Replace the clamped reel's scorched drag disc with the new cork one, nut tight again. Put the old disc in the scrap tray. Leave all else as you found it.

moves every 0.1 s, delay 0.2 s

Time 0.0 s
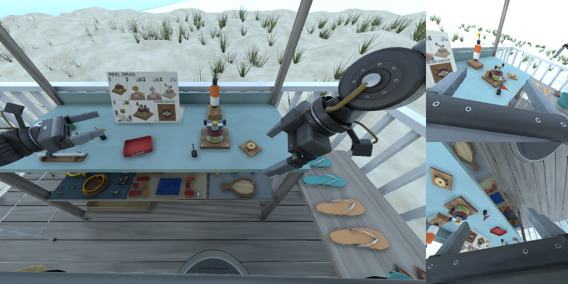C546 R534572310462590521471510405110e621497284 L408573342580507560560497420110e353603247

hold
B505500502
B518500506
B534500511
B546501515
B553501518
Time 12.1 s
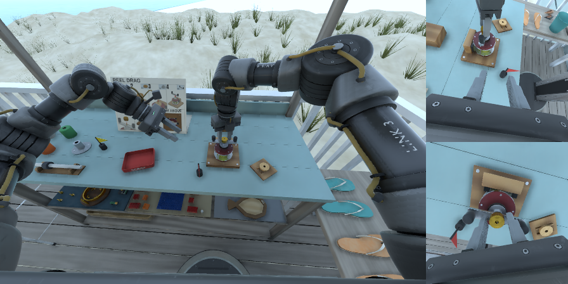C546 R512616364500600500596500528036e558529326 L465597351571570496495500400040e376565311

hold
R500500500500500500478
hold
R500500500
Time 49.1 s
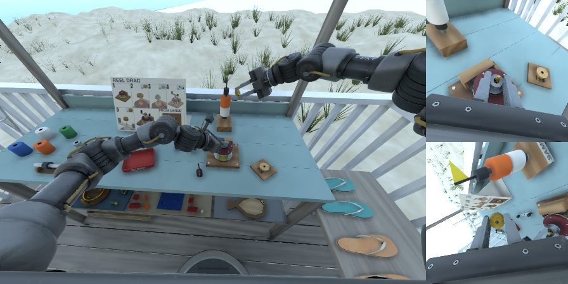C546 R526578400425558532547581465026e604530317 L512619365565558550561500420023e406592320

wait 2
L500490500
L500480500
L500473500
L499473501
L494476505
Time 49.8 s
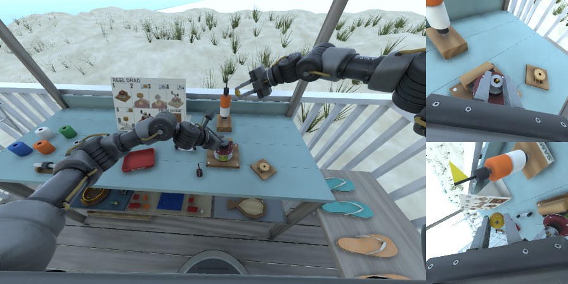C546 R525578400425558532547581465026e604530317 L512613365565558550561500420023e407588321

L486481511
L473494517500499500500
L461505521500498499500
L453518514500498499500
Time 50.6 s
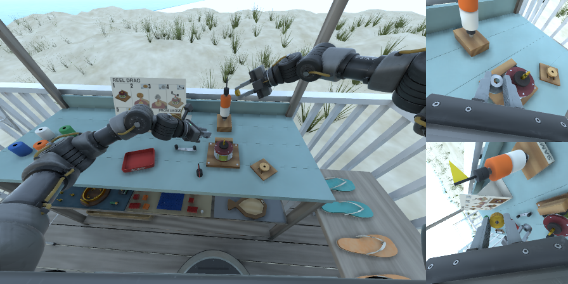C546 R526578400425558532547581465026e605530317 L488615372563558552564500423023e388588312

L461536478500498500500
L467537472500498500500
L475536469500498500500
L484532475
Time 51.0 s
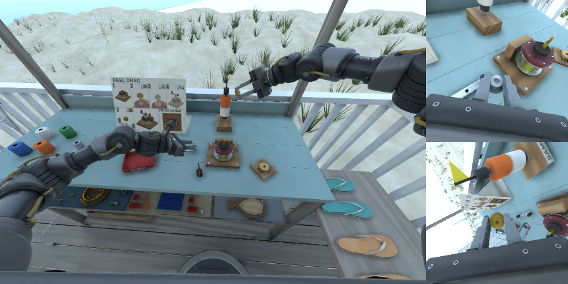C546 R526578400425558532547581465026e604530317 L473628365562558553566500425023e376594301

L492528485500499500500
L497521494
L499514498
L500507500
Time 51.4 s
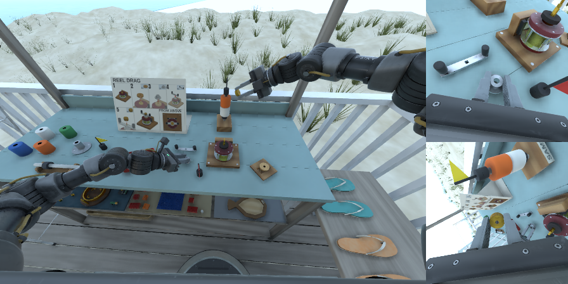C546 R526578400425558532547581465026e605530318 L468640357561558554567500426023e369601289

L500503500501500500520
hold
L500500499500500500500
hold
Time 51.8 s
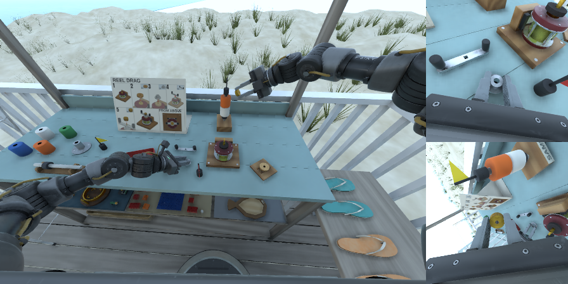C546 R526578400425558532547581465026e604530318 L467643357561557555567500426023e369603287

hold
hold
hold
L500500500
hold
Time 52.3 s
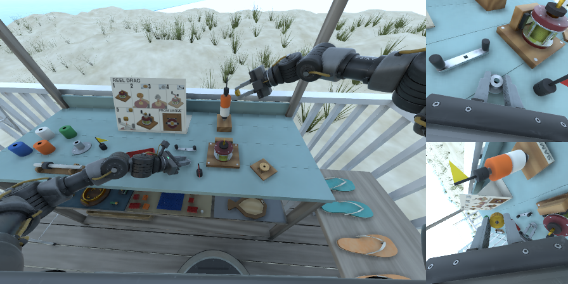C546 R526578400425558532547581465026e604530317 L467643356561557555567500426031e369603287

hold
L500489501
L501476502
L502461507500498500500
L504454512499496501503
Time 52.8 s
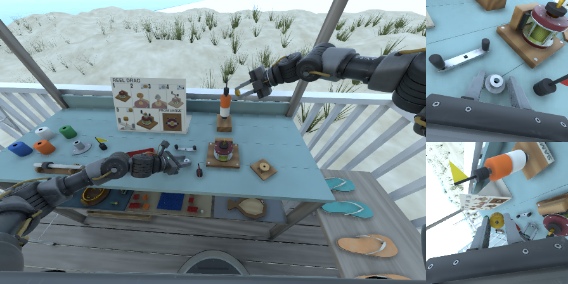C546 R526578400425558532547581465026e605530317 L467641356561557555567500426043e369601289

L505449516498495501500
L506448519498495501504
L506447520498494501500
L506448519498494502500
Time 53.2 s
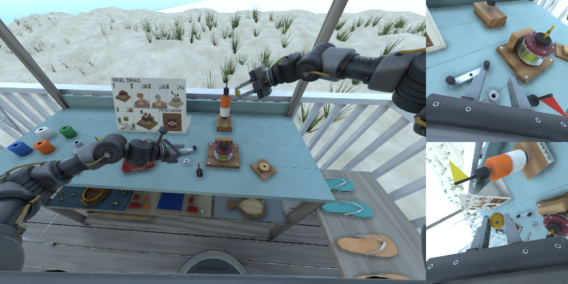C546 R526578400425558532547581465026e604530317 L469622361557559557571499430047e372589300

L506448519498494502500
L507448519498494502503
L508448519498494501500
L510448519498493501500e523448523
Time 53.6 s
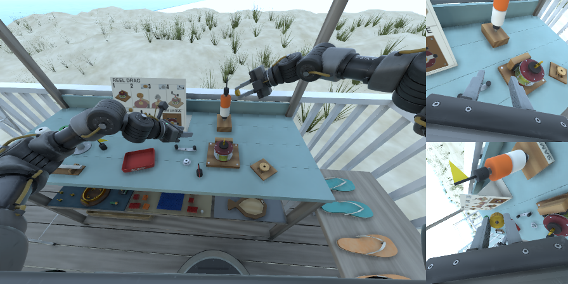C546 R526578400425558532547581465026e604530317 L471604368552561560576499435047e377577309

L514450519498493502500e526435520
L519451518498492502504e530429516
L528457516498493502500e536436513
L536466513498494501500e544447512
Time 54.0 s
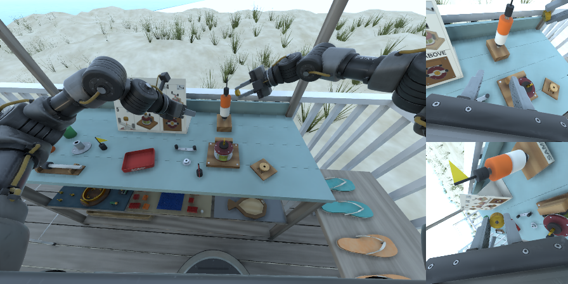C546 R526578400425558532547581465026e605529317 L476581377545563563582499443054e390549320

L544487507498495501500e547461511
L546508498498494501503e549476511
L541527489499493502500e546491511
L533537482499493502500e541494508
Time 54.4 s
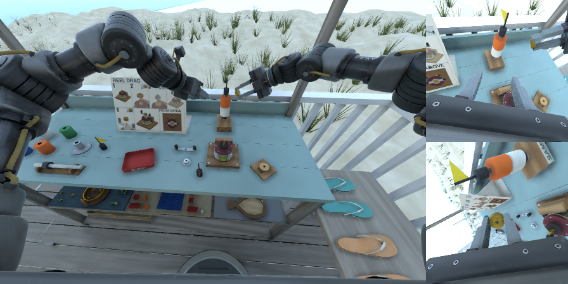C546 R525578400425558532547581465026e604530318 L490571381539566564587498450057e408533325

L524545478498493501500e535502507
L517546477498494501503e532506506
L514549475498494501500e532505505
L512549475499494501500e535503503
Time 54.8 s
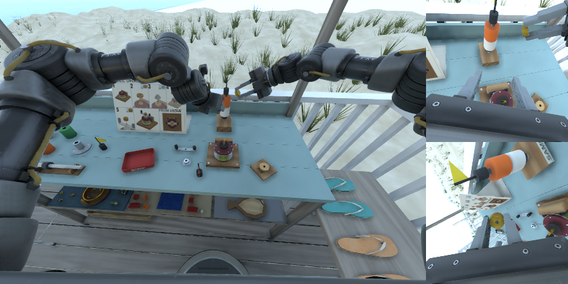C546 R525578400425558532547581465026e604530318 L503586375531568566591499459060e423533328

L512547476499494501500e537503502
L511545478498495501500e537506501
L509539486498496501500e531510501
L507534494e521517502
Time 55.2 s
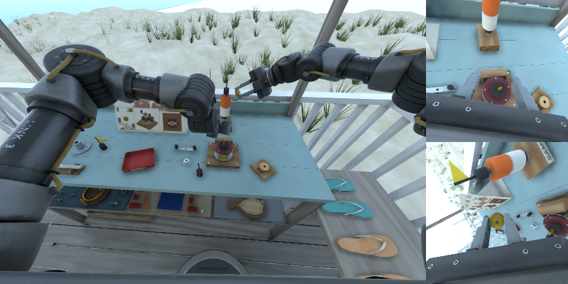C546 R526578400425558532547581465026e604529317 L508605365524570568594499466060e437535329

L505526504e510519503
L504522509500500500497e502519503
L503517509500500500497e501517503
L502512504
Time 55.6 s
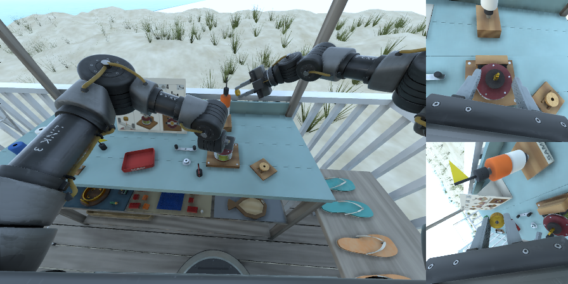C546 R525578400425558532547581465026e604529317 L511618364522571567595500469060e442541330

L501506501
L500503500
hold
hold
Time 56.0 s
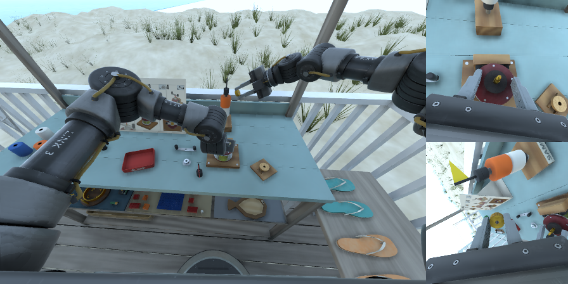C546 R525578400425558532547581465026e604530317 L512623365522571567595500469057e443545331

hold
L500499500500500500479
hold
hold
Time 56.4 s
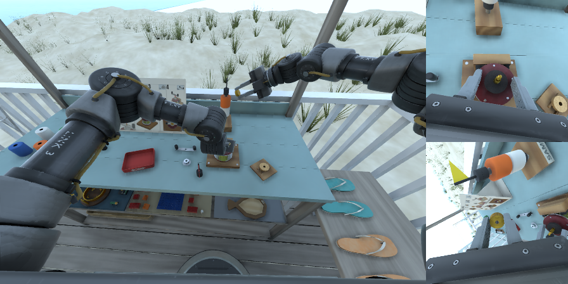C546 R526578400425558532547581465026e604530317 L512623366522571567595500469053e442545331

hold
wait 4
L500491500
L500481500
L500474499
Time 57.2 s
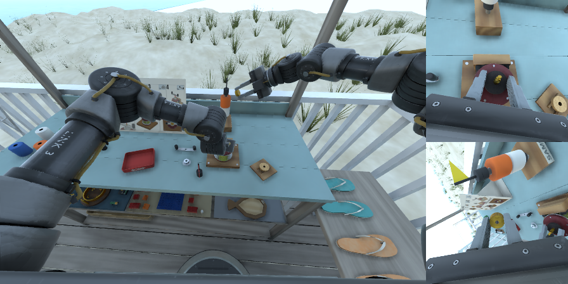C546 R526578400425558532547581465026e604530317 L512623366522571567595500469040e442545331

L499474499
L498474500
L493476500500499500500
L482482499500497500500
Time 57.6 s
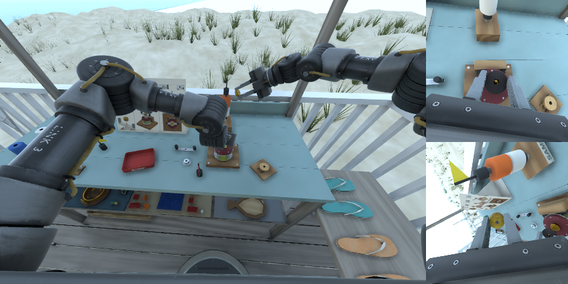C546 R525578400425558532547581465026e604530318 L511613366522571567595500469040e442539330

L468491498500495500500e482481496
L455499497500494500500e476477494
L446503496500493501500
L442506496499492501500
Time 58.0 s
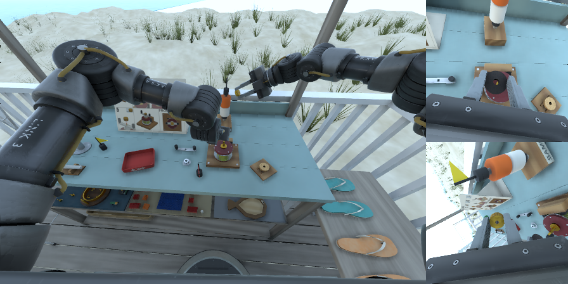C546 R525578400425558532547581465026e604530317 L500607365518570569597500474040e434529328

L441508496499491501500e467491495
L442510497500491500500e469489493
L443510496500491500500e466495493
L443512495500492500500e462506494
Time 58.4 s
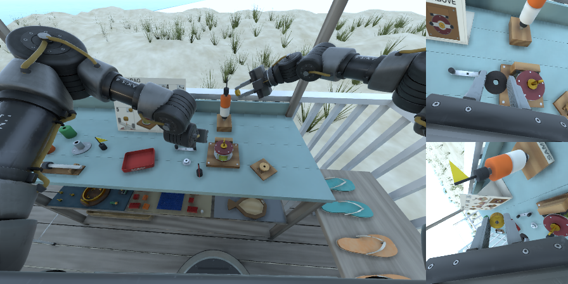C546 R526578400425558532547581465026e605530317 L477610363510571570599500486040e421525325

L442513496500492501500e459508493
L443515496500492500500e458511491
L444516496500491500500
L445517495500491500500
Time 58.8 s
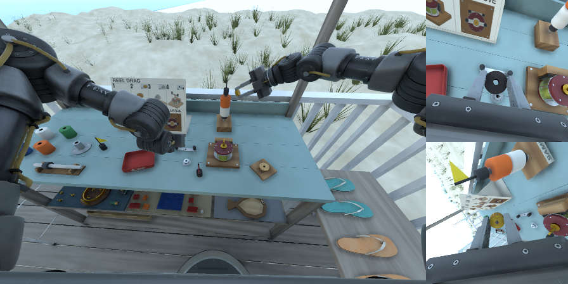C546 R526578400425558532547581465026e604530317 L457614361503571571600500495040e409527323

L445518495500492501500e451524483
L444519496500492501500
L445520496500492500500
L449520496500492500500
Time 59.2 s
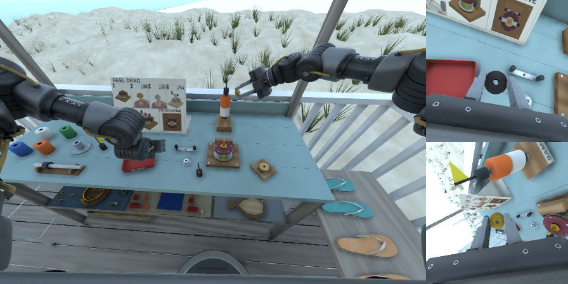C546 R525578400425558532547581465026e604530317 L434621359495571570600500507040e390534318

L453519496500493500500
L463515497500495500500
L474511497500496500500e478511480
L487505499e491502490
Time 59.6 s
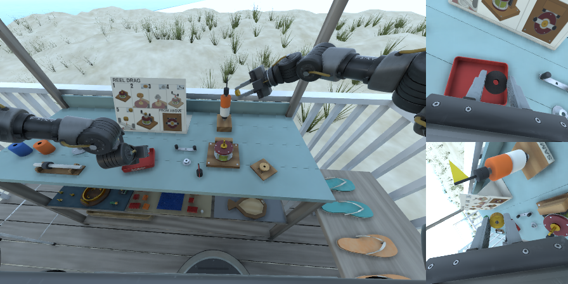C546 R526578400425558532547581465026e605530317 L413630358487571569598500518040e368547304

Le497501496
hold
hold
hold
